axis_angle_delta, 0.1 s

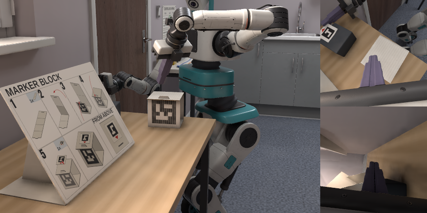R 647 99 877, 83 53 -17, -14 -9 -99, 0. L 403 303 980, 7 -54 -84, -99 -12 -1, 0. Base. Camera 944 1543 1244, -38 -89 -26, -92 40 0

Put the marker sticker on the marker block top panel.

right position: 0.0 0.0 0.0
left position: 0.0 0.0 0.0
base: 0.0 0.0 0.0
